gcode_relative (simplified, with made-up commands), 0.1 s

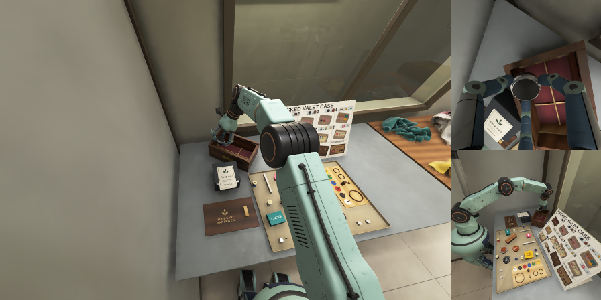R 605 289 117, -11 36 -93, 27 -88 -38, 47, tips 0 -32 146, 28 16 146, -27 16 146. Base. Camera 51 217 665, 66 6 -75, 9 -100 0

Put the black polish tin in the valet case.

G91 G1 X1.0 Y-0.3 Z-5.5 A0.0 B0.0 C0.0 S32.8
